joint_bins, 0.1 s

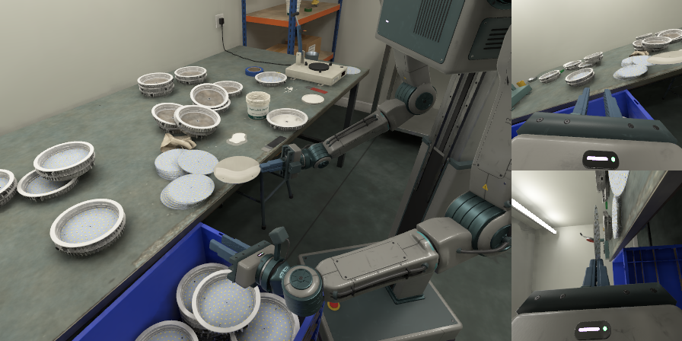R joints -24 -7 86 -31 34 -69, 434 -135 827, 97 24 6, 6 1 -100, 1. L joints 3 12 77 102 -52 61, 599 190 877, 65 -76 -10, -73 -58 -36, 26. Torso joints 881. Camera 607 657 1412, -15 -79 -59, -98 19 -1

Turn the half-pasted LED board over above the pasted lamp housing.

128 128 128 128 128 128 0 129 125 123 130 120 111 61 128
